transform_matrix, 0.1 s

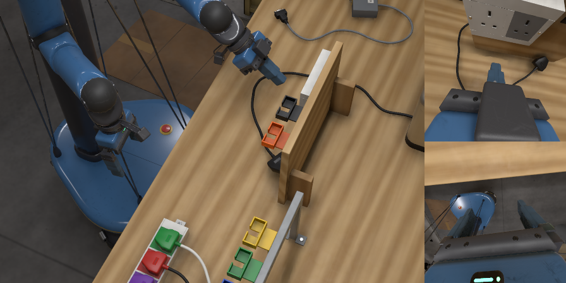R 305 -336 931, 11 3 -99, 9 -100 -2, 94. L 558 -7 967, 75 0 -66, 0 -100 0, 0. Base. Camera 903 -990 2241, -27 49 -83, 90 43 -4
right matrix: 0.990 0.091 0.112 0.305 0.088 -0.996 0.028 -0.336 0.114 -0.018 -0.993 0.931; gripper: 0.094
left matrix: 0.660 -0.002 0.751 0.558 -0.002 -1.000 -0.001 -0.007 0.751 -0.001 -0.660 0.967; gripper: 0.000
base: 0.000 0.000 0.000

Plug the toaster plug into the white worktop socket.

right matrix: 0.989 0.091 0.113 0.305 0.088 -0.996 0.028 -0.336 0.115 -0.018 -0.993 0.912
left matrix: 0.661 -0.002 0.751 0.558 -0.002 -1.000 -0.001 -0.007 0.751 -0.001 -0.661 0.947
